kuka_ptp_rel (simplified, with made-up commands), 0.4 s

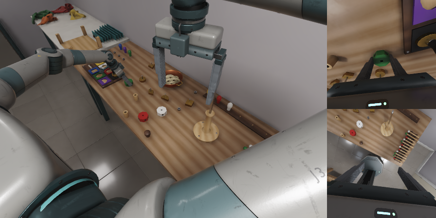R joints 129 42 -96 123 -55 92 -101, 428 -179 498, 0 0 -100, 0 -100 0, 128. L joints 73 39 -103 43 110 -45 150, 805 448 22, 33 -17 -93, 46 89 0, 57. Torso joints 760. Base. Camera 113 -325 803, 56 39 -74, 52 -85 -5

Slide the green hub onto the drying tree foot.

R: PTP_REL {A1 -0.02, A2 0.05, A3 -0.01, A4 0.08, A5 -0.04, A6 -0.04, A7 0.02}
L: PTP_REL {A1 5.88, A2 3.06, A3 -1.93, A4 3.37, A5 1.81, A6 -4.58, A7 -2.62}
L: GRIP(47.1)
